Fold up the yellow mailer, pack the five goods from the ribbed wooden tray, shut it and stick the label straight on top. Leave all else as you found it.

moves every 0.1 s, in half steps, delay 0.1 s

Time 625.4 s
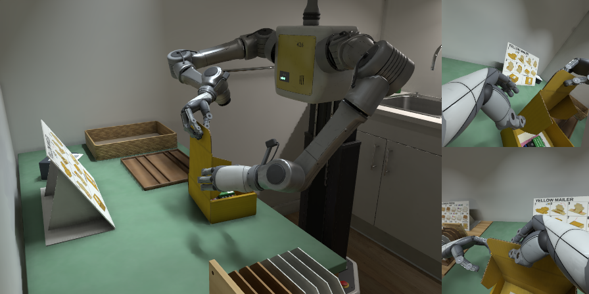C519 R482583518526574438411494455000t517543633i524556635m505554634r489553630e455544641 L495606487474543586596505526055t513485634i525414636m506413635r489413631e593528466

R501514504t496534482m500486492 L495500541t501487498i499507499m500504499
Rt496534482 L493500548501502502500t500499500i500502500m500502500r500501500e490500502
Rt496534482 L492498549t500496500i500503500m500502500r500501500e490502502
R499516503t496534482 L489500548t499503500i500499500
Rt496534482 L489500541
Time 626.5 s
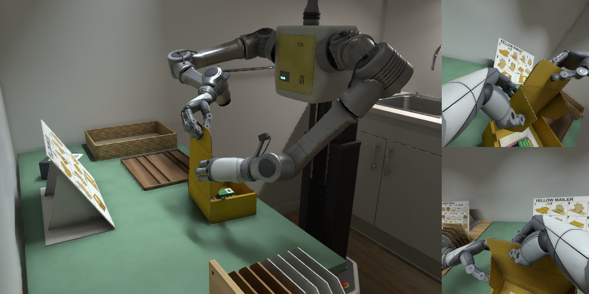C519 R482583518526574438411494455000t517543633i524556635m509555634r489553630e455544641 L492606502475543587597506525048t513482634i525418635m506417635r489417631e593529466

Rt505536480 L497500514500492500500r500505500
Rt505537480m496488494 L496500517500492500500i500504500m500505500r500505500
Rt505536480 L494500517500494500500i500504500m500505500r500505500
Rt505536480 L492500516500494500500i500504500m500505500r500505500
Rt505536480 L490500513500492500500i500504500m500505500r500505500
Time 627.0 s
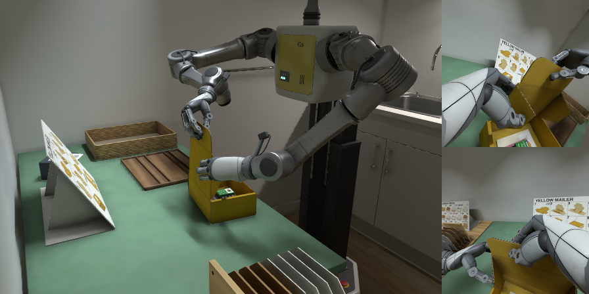C519 R482583518526574438411494455000t517543633i524556635m504555635r489553630e455544641 L491606504470543585595506530042t513482635i525424635m506424635r489425631e595531466

Rt505536480 L492500512500492500500i500504500m500505500r500505500
Rt505536480 L492498512500494500500i500504500m500505500r500505500
Rt505536480 L491498510500492500500i500504500m500505500r500505500
Rt505536480 L490500506500492500500i500504500m500505500r500505500
Rt505536480 L494500507i500504500m500505500r500505500
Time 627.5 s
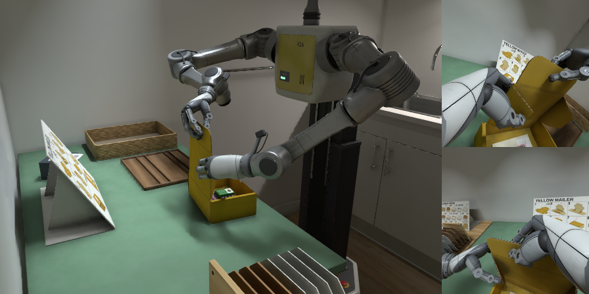C519 R482583518526574438411494455000t517543633i524556635m503555635r489553630e455544641 L488606507465543583593506536035t513483635i525431635m506433635r489433631e598535466

Rt505536480 L494500507i500504500m500505500r500505500
Rt505536480 Li500505500m500505500r500505500
Rt505536480 L497500503i500505500m501500500r500505500
Rt505536480 Li500505500m500499500r500500499
Rt505536480 L500500504i500505500r500499499
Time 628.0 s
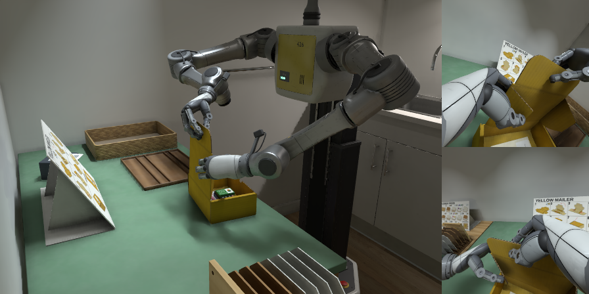C519 R482583518526574438411494455000t517543633i524556635m503555635r489553630e455544641 L487607507463542583592506538029t513483635i525438635m507438636r489440632e598536466

Rt505536480 Lt501492499i500501499m500501499r500501500
Rt505536480 Lt503475495i498509495m500506497r500502499
Rt505536480 Lt504461488i497518491m499510495r500504498
R499516503t505536480 Lt504460484i496524488m499513494r500508497
Rt505536480 Lt501474489r500506498
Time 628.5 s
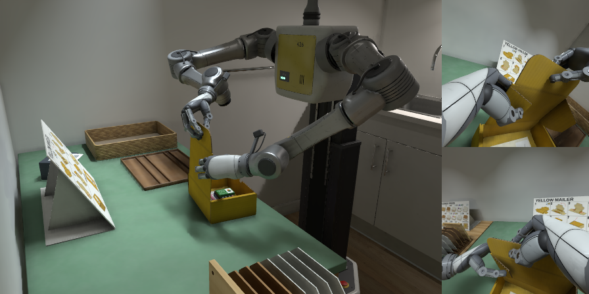C519 R482583518526574438411494455000t517543633i524557635m503554635r489553630e455544641 L487607508463542583592506538005t517463631i524442634m506441634r489441630e598537466

Rt505536480 Lt501472488i495524489m500513495
Rt505536480 Lt501471488m499514495r500506497
Rt505536480 Lt501470487i495525488m499515494
Rt505536480 Lt501470486i495525487
Rt505536480 Lt500469486m499514492
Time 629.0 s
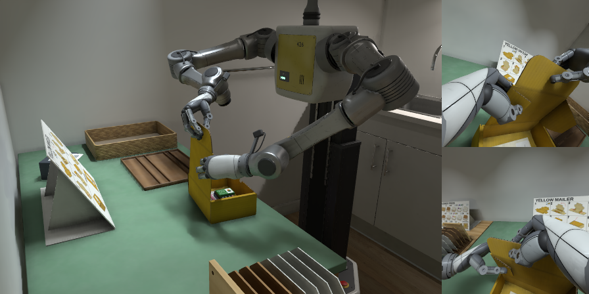C519 R482583518526574438411494455000t517543633i524557635m503554635r489553630e455544641 L487607507463542583592507538003t517463632i524444635m506443635r489443630e598536466

Rt505536480 Lt500469486
Rt505536480 Lt500469486r500505498
Rt505536480 Lt500469486
Rt505536480 Lt500469486
Rt505536480 Lt499469486m496514492
Rt505536480 Lt499469486
Rt505536480 Lt499469486
Rt505536480 Lt498469486
Rt505536480 Lt498470486
Rt505536480 Lt498470486
Rt505536480 Lt497470486m498515491
Rt505536480 Lt497470486
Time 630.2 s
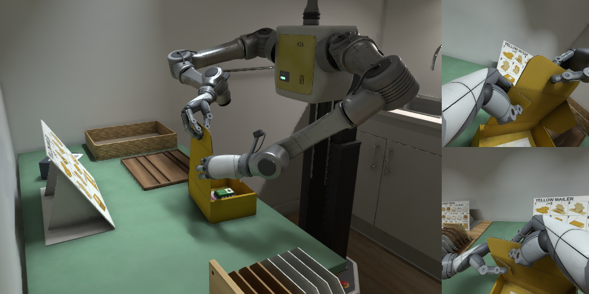C519 R482583518526574438411494455000t517543633i524557635m503554635r489553630e455544641 L487607507463542583592507538003t516463632i525445635m508444635r488443630e598536466

Rt505536480 L501498502t497470486
Rt505536480 Lt496470486
Rt505536480 Lt496470486
Rt505536480 Lt496469486
Rt505536480 Lt497475491i496519491m501512493
Rt505536480 Lt498490497i499507497m501505498r500501500
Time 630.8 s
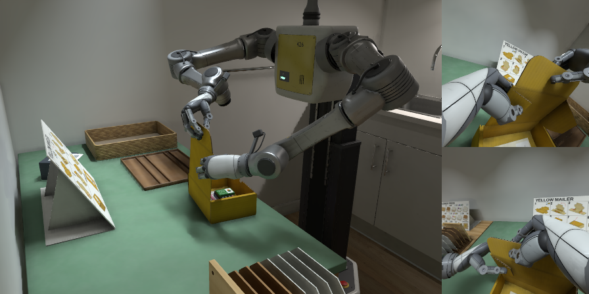C519 R482583518526574438411494455000t517543632i524557635m503554635r489553630e455544641 L486607507463542583592507538003t516464632i524445635m505445635r488444630e598536466

Rt505536480 Lt500501500i500500499m499500500r500499500
Rt505536480 Li500499500m497499500
Rt505536480 L501500504r500499500
Rt505536480 Lt500501500i499500500m499500499
Rt505536480 Lt500502500i499499499m500498499r500498500
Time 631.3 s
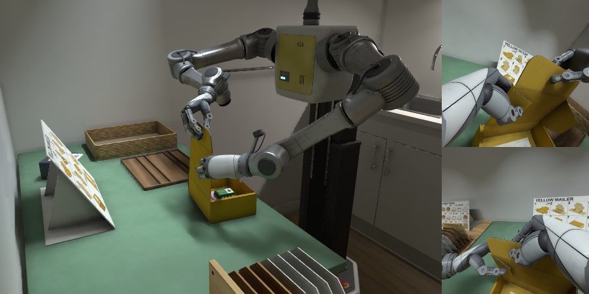C519 R482583518526574438411494455000t518543632i524557635m503554635r489553630e455544641 L487607507463542583592506538008t516466632i525442636m504442636r488442630e598536466

Rt505536480 Lt499506500i500492499m500492499r500491500
Rt505536480 Lt498510501i501482500m500484500r500491500
Rt505536480 Lt498514501i500482500m502484500r500485501
Rt505536480 Lt497515501i500487501m502487501r500487501
Rt505536480 Lt497516500i500491501m501490501r500487501
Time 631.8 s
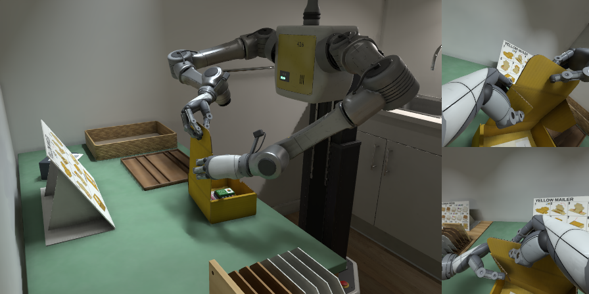C519 R482583518526574438411494455000t518543632i524557635m503554635r489553630e455544641 L487607507463542583592506538036t514478633i525426635m505427635r488430631e598536466

Rt505536480 L499498503t498515499i500491500m501490500r500488500
Rt505536480 Lt498511499
Rt505536480 Lt499505499
Rt505536480 Lt500500499
Rt505536480 Lt500497500
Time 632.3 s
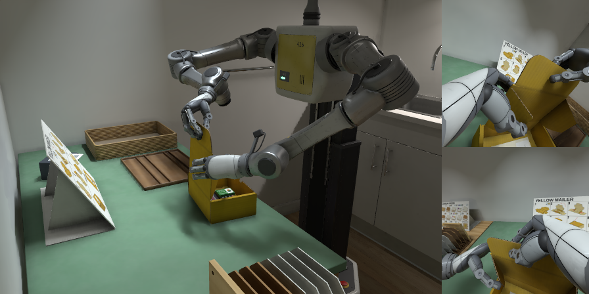C519 R482583518526574438411494455000t518543632i524557635m503554635r489553630e455544641 L487607507463542583592506538070t511499633i525414635m507413635r488413631e598536466

Rt505536480 Lt501495501
Rt505536480 L501498502t501494501
Rt505536480 L503498501t501494501
Rt505536480 L504498499t501494501
Rt505536480 L506498498500502500500t501494501
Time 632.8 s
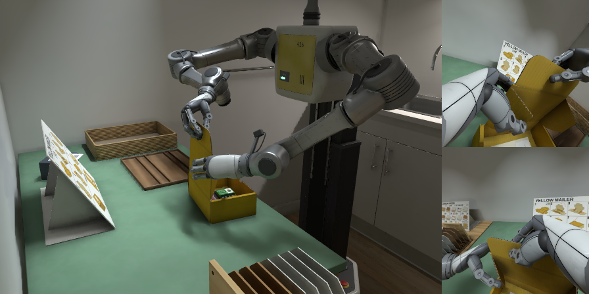C519 R482583518526574438411494455000t518543632i524557635m503554635r489553630e455544641 L487607507463543583592506538065t511494633i525413635m507413635r488413631e598536466

Rt505536480 L507498497500506500500t501495500
Rt505536480 L509500496500508500500t501496500
Rt505536480 L511498496500506500500
Rt505536480 L511498491500504500500
Rt505536480 L512498487500504500500t500499500
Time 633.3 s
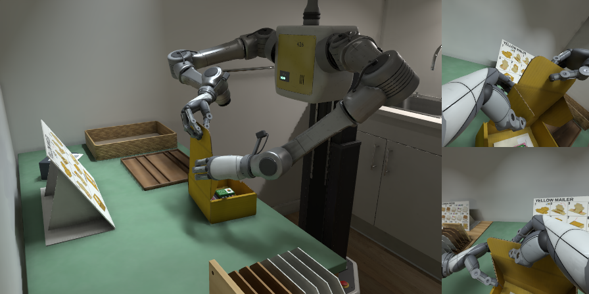C519 R482583518526574438411494455000t518543632i524557635m503554635r489553630e455544641 L490606506467543584594506534059t512488634i525413635m507413635r488413631e597533466

Rt505536480 L508498484500506500500
Rt505536480 L508498482500508500500t500501500
Rt505536480 L506498478499510498500t500502500
Rt505536480 L505498474499510498500
Rt505536480 L505498464500506500500t500501500
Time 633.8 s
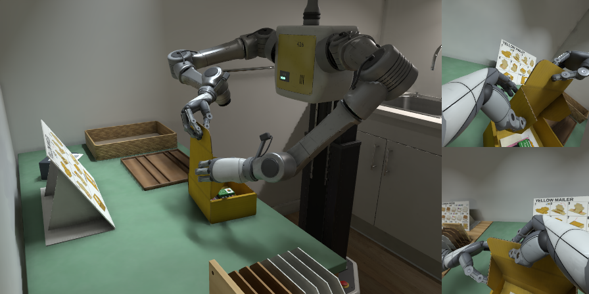C519 R482583518526574438411494455000t518543632i524557635m503554635r489553630e455544641 L492606500473543586596506527059t512488634i525413635m507413635r488413631e595530466

Rt505536480 L505498455t500499500
Rt505536480 L508498451t500498500
Rt505536480 L509498453t500497500
Rt505536480 L505498470t500497500
Rt505536480
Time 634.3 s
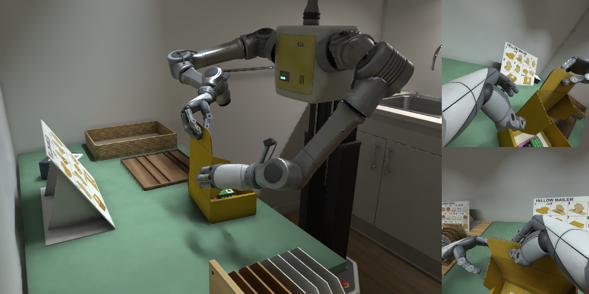C519 R482583518526574438411494455000t518543632i524557635m503554635r489553630e455544641 L495606488475543587597506525058t512487634i525413635m507413635r488413631e593529466

Rt505536480
Rt505536480 Lt500499500
R501498502500500500500t505536480
Rt505536480
Rt505536480
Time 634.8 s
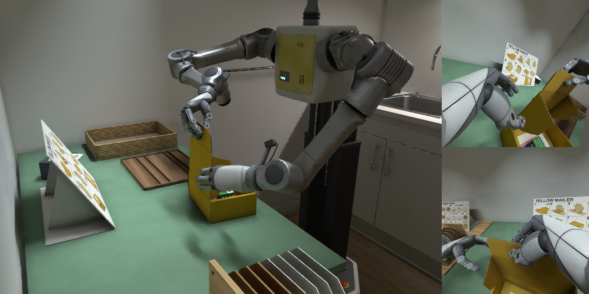C519 R482583518526574438411494455000t517543633i524557635m503555635r488553630e455544641 L495606487475543587597506525056t513485634i525413635m507413635r488413631e593529466

R501500504t505536480
Rt505536480
R501498504500500500500t505536480
Rt505536480
Rt505536480
Rt505536480
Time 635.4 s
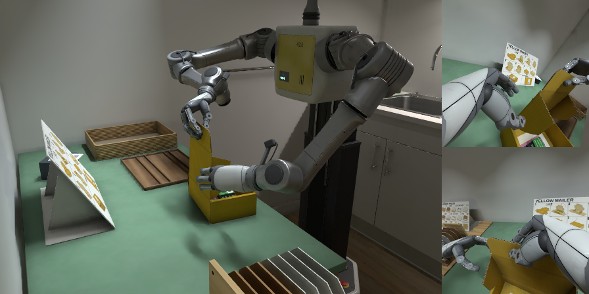C519 R482583518526574438411494455000t517543633i524557635m503555635r488553630e455545641 L495606487475543587597506525056t513485634i525413635m507413635r488413631e593528466

Rt503530486i497483492m502490495r500497499 L501500502498502501500t500502500i500498500m500498500r500498500
Rt501512496i499493497m501496498r500499499 L501506493491510504500t499505500i500495500m500495500r500495500
Rt500499500i499500500m499500500r500500499 L502512484481520506500t499508500i500492500m500492500r500492500
R501498502i500501500m499500500r500501500 L501516480475526508500t498510500i500490500m500490500r500490500
Ri500501500m499501500 L500516478475526508500t498510499i500490500m500490500r500490500
Rt500501499r500501500 L503516480475526508500t498510499i500490500m500490500r500490500
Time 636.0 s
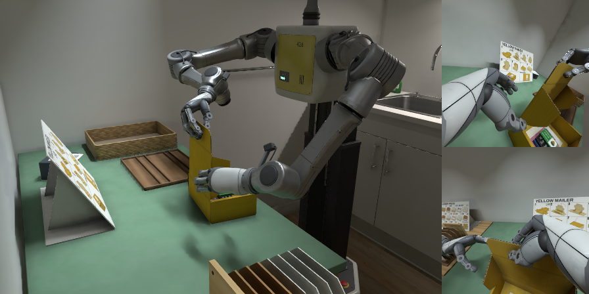C519 R482583518526574438411494455000t517540633i524558635m503556636r488554630e455544641 L495609483484553584599512511073t511493634i525405635m507404635r488404631e588530467

Rt500499499i500503499m499503499r500503500 L503514480473526509500t498511500i500490500m500490500r500490500
Rt499494500i500508500m500509500r500506500 L501514480474526506500t498510499i500493500m500490500r501491500
R501498504t498488501i500511500m501511500r500510500 L501516482474526506500t499506499i500495500r501493500
R500498511501506497500t498490501i501510501m501510500r500514501 L503516481475526508500i500497499r500496500
R497496520503510497500t499496501m502507500r500510501 L503516481475526508500e470524512
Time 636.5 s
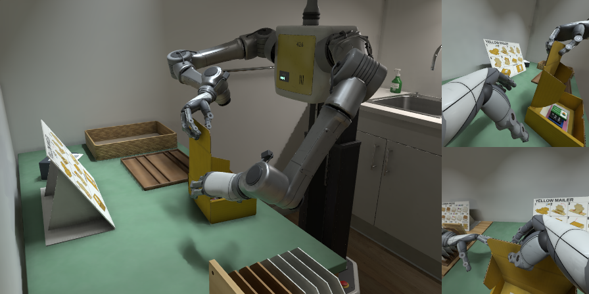C519 R482583518526574438411494455015t516534633i524566635m503565635r488561631e455544641 L496615476499571571597518483104t509509633i525390635m507389635r489388631e579532469

R493492531503510497500m503504500r501506500 L503516481475526508500e470528512
R489490537 L503516481475526508500
R487494542500502500500r500501500 L502514484473526507500
R483500548e492496544 L502516484473526507500
R483502548e493494546 L502518484475526508500
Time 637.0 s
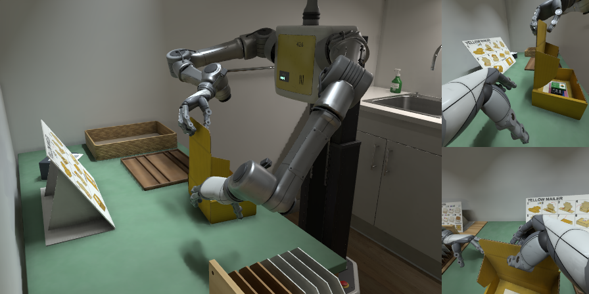C519 R479582525523574437408496461026t515530634i525572635m506572635r489572631e453544647 L497620469509586551587518455104t509510633i524393636m507388635r488387631e573536471

R484500545e494496543 L503518486477528507500e476530516
R490498530t500499500 L501522491477528507500
L497528497480530508500
L486534514488532507500
L477542535496534506500
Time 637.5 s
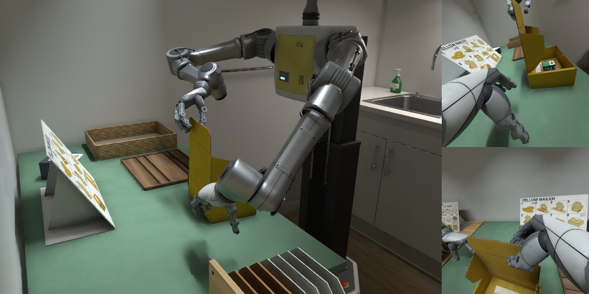C519 R476582534523574437408496461026t515530634i525572635m506572635r488572631e452543657 L497627465512595528570511430104t509510633i524393636m507388635r488387631e567541474

L468538565501530504500
L460526587503522503500
L461516600503516501500
L462506604503510501500
L464502603503508501500
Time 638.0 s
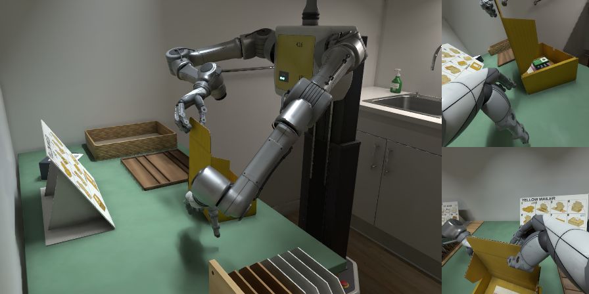C519 R476582534523575438408497461026t515529634i525572635m506572635r488572631e452543657 L487637482515596525550514415104t509510633i524393636m507388635r488387631e554551484

L465502600503508501500
L481500585501506502500
L498498565501504502500e488484503
L506496536
L505496513
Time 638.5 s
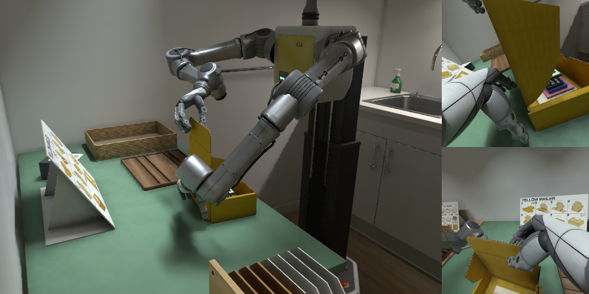C519 R476582534524574438408497461026t515529634i525572635m506572635r488572631e452543657 L480638506517595525545515412104t509510633i524393636m507388635r488387631e549546486

hold
hold
hold
hold
L503496503
R503500501 L505496502
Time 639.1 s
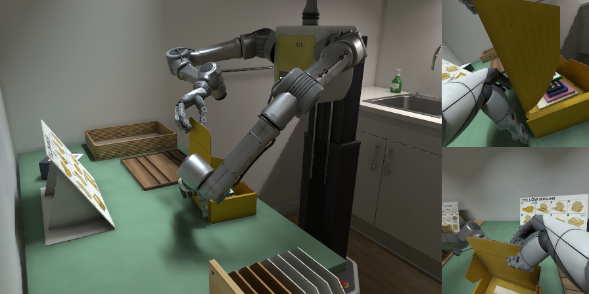C519 R476582534523575438408497461026t515529634i525572635m506572635r488572631e452543657 L480638507516595525545516412104t509510633i524393636m507388635r488387631e549545485

hold
hold
hold
Rt500503500i500497500m500497500r500497500
Rt501504500i500495500m500495500r500495500
Rt501504500i500495500m500495500r500495500
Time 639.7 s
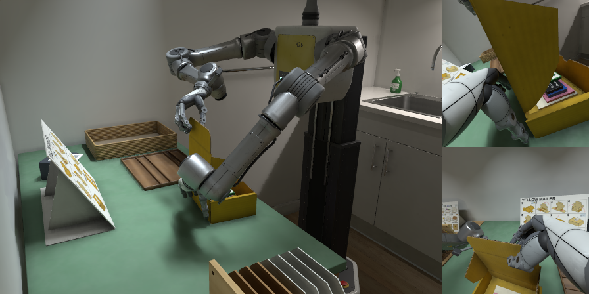C519 R476582534523575438408497461025t515530634i525571635m506571635r488571631e452543656 L481638507516595525545516412104t509510633i524393636m507388635r488387631e549545485

Rt501504500i500495500m500495500r500495500
Ri500495500m500495500r500495500
Rt501503500i500495500m500495500r500495500
Rt501503500i500495500m500495500r500495500
Rt501504500i500495500m500495500r500495500
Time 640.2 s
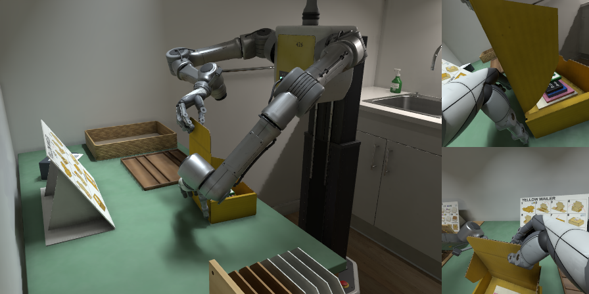C519 R476582534523575438408497461011t516536634i525563636m506563635r488563631e452543656 L481638507516595525545516412104t509510633i524393636m507388635r488387631e549545485

Ri500494500m500495500r500495500
Rt501503501m500495500r500496500
Rt501504501
Rt500506498i499496498m500498499r500496500
Rt502522490i497487494m499494496r500495500
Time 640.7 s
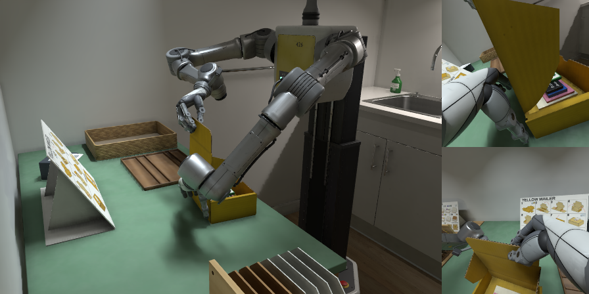C519 R476582534523574438408497461001t517539635i525556636m507556636r488556632e452543656 L481638507516595525545516412104t509510633i524393636m507388635r488387631e549545485

Rt505536481i495480490m499490494r500494497
Rt505540477i495478488m499489493r501492496
Rt505540478i494477489m500488494r501492496
Rt505539478r500493497
Rt505539478i494476488
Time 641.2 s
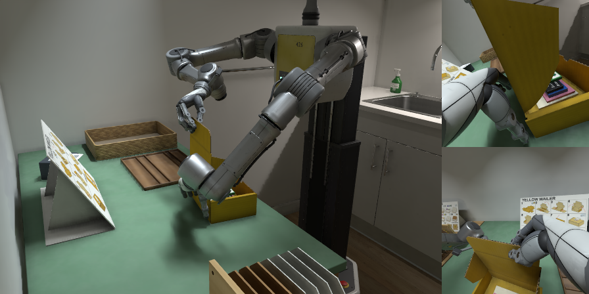C519 R476582534523575438408496461000t517542634i525555635m507555635r489554632e452543656 L481638507516595525545516412104t509510633i524393636m507388635r488387631e549545485

Rt505540478i494477488
Rt505540478
Rt505540478
Rt505540477i494478488r501493497
Rt505540477
Rt505540477
Rt505540478
Rt505540478
Rt505540478
Rt505540478
Rt506540478
R503498503498502505500t506540477m496489493 L501498504500502500500
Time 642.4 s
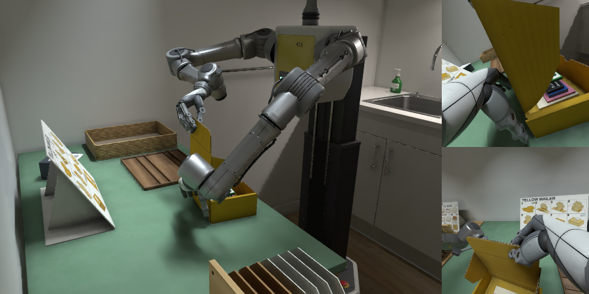C519 R476582534523574437408496461000t517541634i525554635m509554635r489554632e452543656 L481638507516595525545516412104t509510633i524393636m507388635r488387631e549545485

R511500506493504520500t506540478 L502498506500506500500
R516502508489504530500t506540478m499489494 L502498506500506500500
R514504507487504533500t506540478m503492496e511538489
R513506506487504533500t505540478r500493497e511536489
R510508504486502536500t505539478i494476488m499490495e511536491 L503498503
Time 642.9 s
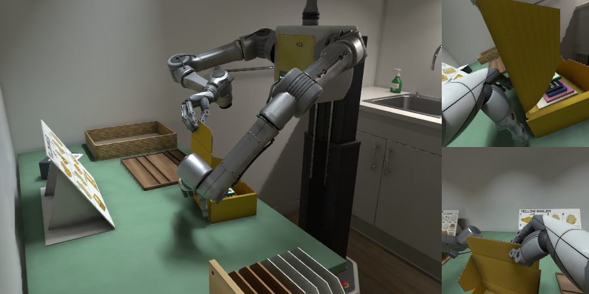C519 R477582535505572431410473466000t517542634i525555636m506554635r489552631e454550655 L481638507517595525542516411104t509510633i524393636m507388635r488387631e548546486

R508510503486500536500t505539478i494475487e513536490
R508514503488500535500t505538478e512534493
R506516504488500535500t505538479i494473486m501491495r501494497e512532493
R503520503488500535500t504537479i494472485e511528491
R503522501488500535500t504537479e511528491
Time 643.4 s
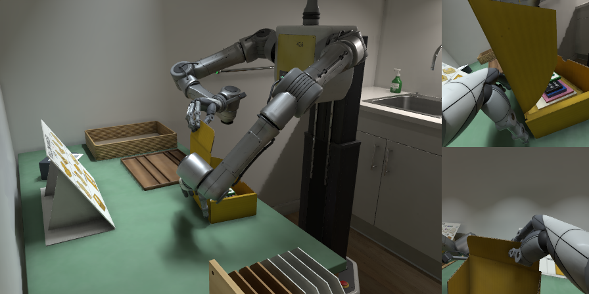C519 R479583535483560422424441472000t517543633i525557636m505554635r488551631e457558653 L481638508517595525542516411104t509510633i524393636m507388635r488387631e548546486

R501526502490500534500t504537479e513528490
R501528502490502534500t505537479i494473486m500489493e513526488 Li501494498
R501530502488502535500t505537479e512524487 Li501493498
R503530501490500534500t505536479e512522487 Li501492497
R503530501490500534500t505536479e512520487
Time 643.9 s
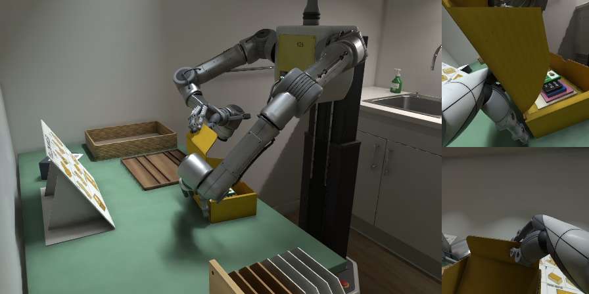C519 R479586536465540415448417482000t518544633i525557636m503555635r488553632e460564650 L481638507517595525542516411104t509510633i525389635m507388635r488387631e548546486

R501528502490500534500t505536479e512518482
R503528501490500534500t505536479e512518482
R503526503489500532500t505537480i494474487e512516482 Li501495498
R503526503489500532500t505537480e511516480
R501526502489500532500t505537479e513516478
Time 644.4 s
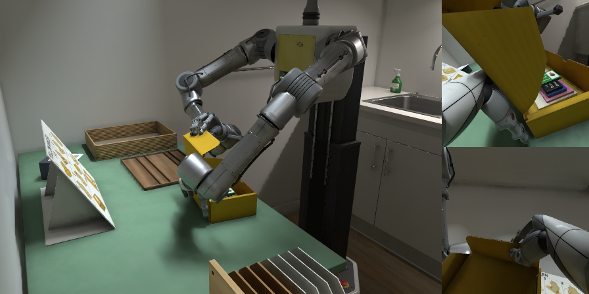C519 R480590536456517412478403492000t518544633i525557636m503555635r488554632e463569646 L481638508517595525542516411104t509510633i525388635m507388635r488387631e548546486

R501524502489500532500t505537479e514514477 Li501495498
R501522502489500532500t505537478i494475487
R503524501490500534500t505537478
R501520502492500527500t505537478
R501512502496500512500t505537479
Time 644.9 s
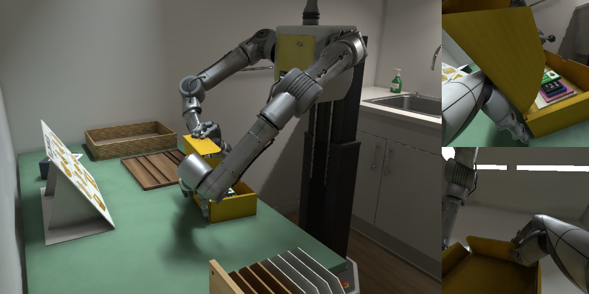C519 R480594536454492411510401504000t517543633i525556636m503555635r488554632e466572640 L481638507517595525542516411104t509510633i525388635m507388635r488387631e548546486

Rt505537479
Rt505537479
Rt505537479
Rt505537479
Rt505537479
Rt505537479
Rt505537479
Rt505537479
Rt505537479 Li500495497
Rt505537479
Rt505538479 Li501494497
Rt505538479 Li501494497
Rt505538479 Li501494497
Rt505538479i494476488 Li501494497
R501500502503500492500t505538479 Li501494497
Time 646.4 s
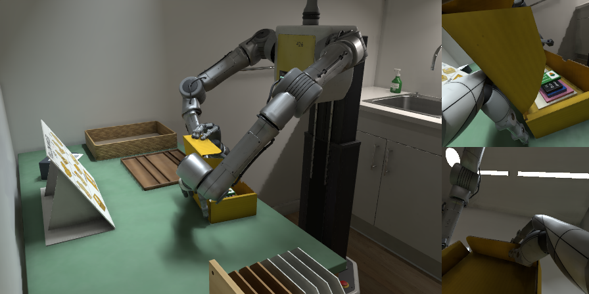C519 R481594536455489412514401505000t517543633i525556636m503555635r488554632e467573639 L481638508517595525542516411104t509510633i525386634m507388635r488387631e548546486

R505494502508500482500t505538479r501490495
R509488505511500474500t505538478m503488494
R510484504511500470500t505538478e490492517
R510484504511500470500t505538478r500491495e491492515
R510486504510500470500t505538478m497488493e493496516
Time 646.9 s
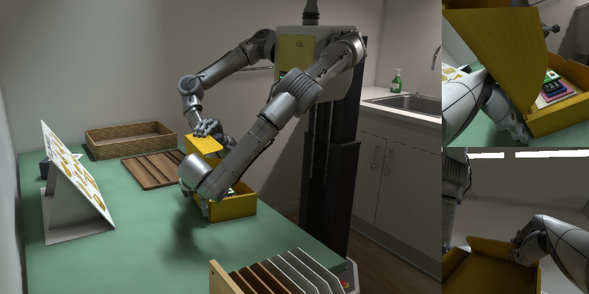C519 R482592537454505411494400497000t517543633i526556636m509555635r489554632e465571642 L481638508517595525542516411104t509510633i525385634m507388635r488387631e548546486

R510486504510500470500t506538478m496487493e496498517
R513486506511500470500t506539478e495498515 Li500499499
R513488506511500470500t506539478e495498515 Li500502501
R511488506511500470500t506539478e497498514
R510490504510502477500t506539478i494477489
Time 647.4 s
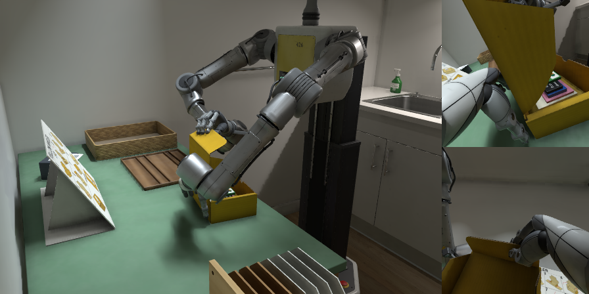C519 R485589538459527413466407487000t517543633i526556636m507555635r488554632e463570647 L481638508517595525542516411104t509510633i525388635m507388635r488387631e548546486

R508496503504502488500t506539478
R503500501500500496500t507539478
Rt507539477
Rt507539477
R501498502500500500500t507539477
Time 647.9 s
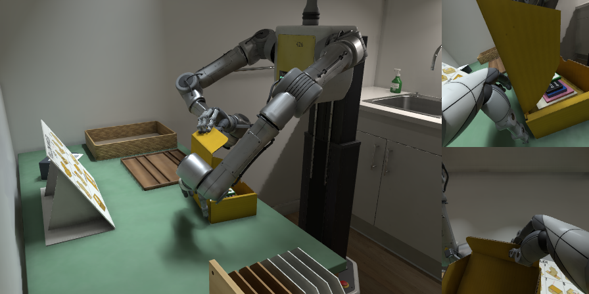C519 R486588538461533414459410484000t517543633i525556636m507555635r488554632e463570648 L481638508517595525542516411104t509510633i525387635m507388635r488387631e548546486

Rt507539477
Rt507539477r501492496
Rt507539477
R501498502500500500500
hold
hold
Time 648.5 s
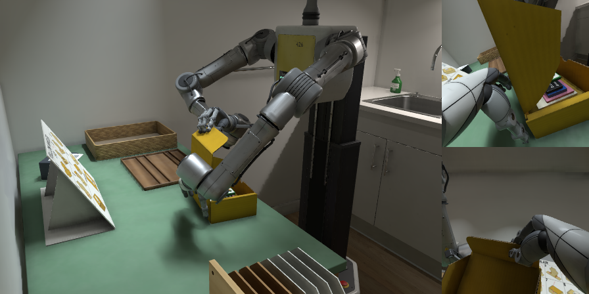C519 R486587538462532414459410484000t517543633i525556636m506555635r488554632e463570648 L481638507517595525542516411104t509510633i525387635m507388635r488387631e548546486

hold
Rt505530485i496483492m499490494r500494497
Rt502511496i499494498m500496498r500498499
Rt500499500i501500500m501500500r500501500
Ri501500500m500501500
Ri500501500r500501500
Rt500500499m500501500r500501500
Rt500498499i499503499m500503499r500503500
